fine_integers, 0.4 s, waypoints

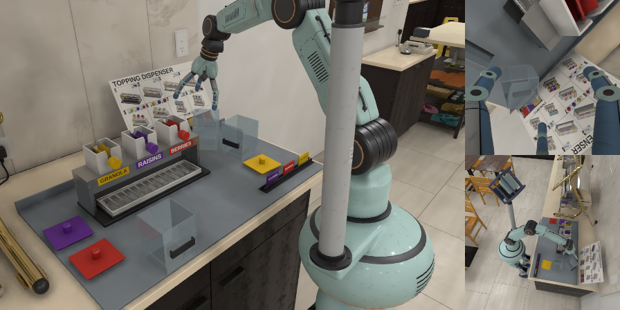R 630 -27 237, 28 15 -95, 92 25 31, 142, tips 0 -79 147, 68 39 147, -68 39 147. Base. Camera -339 790 698, 61 -63 -49, -72 -70 1
63032,-2664,23747,17930,23699,4420,14163,0,-7903,14672,6845,3925,14677,-6815,3898,14676,0,0,0

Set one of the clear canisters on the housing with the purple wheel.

65866,-8293,18641,12858,28311,551,14158,0,-7894,14675,6842,3920,14683,-6826,3895,14677,-4,12,-1
